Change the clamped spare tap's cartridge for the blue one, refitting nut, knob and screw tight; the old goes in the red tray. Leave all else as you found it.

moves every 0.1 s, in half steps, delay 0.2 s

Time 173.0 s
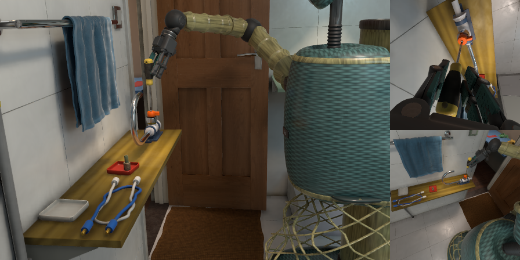C516 R459544637459584465570504429034e570510739

R504508491498544499500e484500494
R504508491498548499500e480492489
R503508489498548499500e480476481
R501508489497550497500e482458472
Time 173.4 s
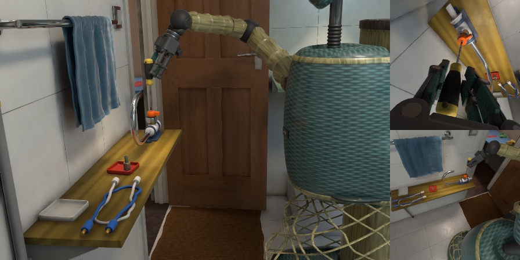C516 R460544636451584478547504412034e568511738

R501508487497550497500e481446464
R501508487497550497500e480442458
R501508487497550497500e478440454
R499508488497550497500e475440451
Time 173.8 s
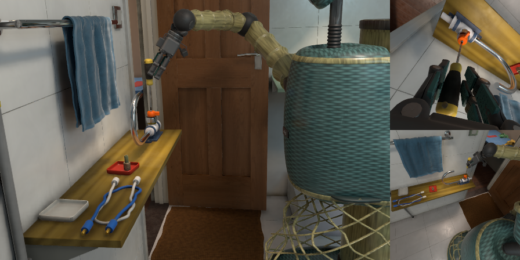C516 R461544633446584496513504401034e565503733

R499508488497552497500e472440446
R497508490495552497500e471444444
R497508490495550497500e473448443
R497506490495546497500e474454445
